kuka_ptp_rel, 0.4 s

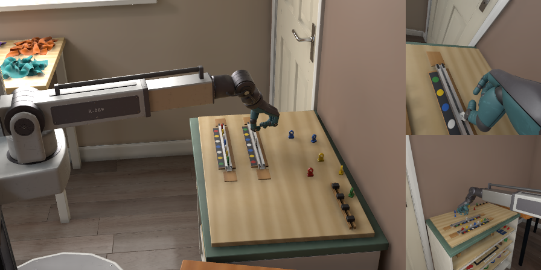R joints 5 91 178 13 -61 -25, 792 -10 844, -8 -2 -100, 95 30 -8, 1, tips 17 34 104, 19 63 105, 7 36 86, -8 31 78, -18 32 70. Torso joints 543. Base. Camera 150 -1560 1793, 23 84 -50, 96 -29 -3

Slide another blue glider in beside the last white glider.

PTP_REL {A1 1.25, A2 -0.32, A3 61.9, A4 13.02, A5 -11.76, A6 -32.88}
GRIP(0.7)
